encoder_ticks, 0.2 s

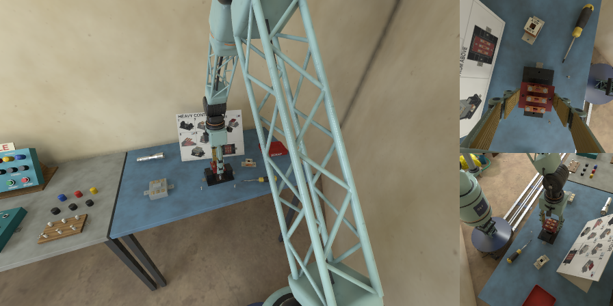R joints 0 36 111 0 33 92, 744 3 101, 0 0 -100, -100 3 0, 89. Torso joints 143. Base. Head -20 38. Camera 61 180 725, 74 -27 -61, -34 -94 0
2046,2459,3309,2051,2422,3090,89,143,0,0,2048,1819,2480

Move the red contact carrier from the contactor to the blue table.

2029,2442,3308,2050,2443,3108,79,143,0,0,2048,1819,2479
